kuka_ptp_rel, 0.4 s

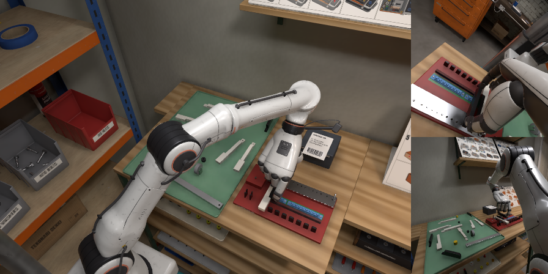R joints 29 38 66 -64 135 105, 515 -332 957, 7 0 -100, -99 9 -7, 55, tips 22 15 177, 21 117 178, 9 64 89, -14 61 80, -31 60 73. Torso joints 443. Base. Camera -86 -450 1801, 58 38 -71, 47 -88 -9

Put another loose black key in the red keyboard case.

PTP_REL {A1 -0.49, A2 0.63, A3 0.11, A4 -0.65, A5 -0.78, A6 0.45}
GRIP(39.5)
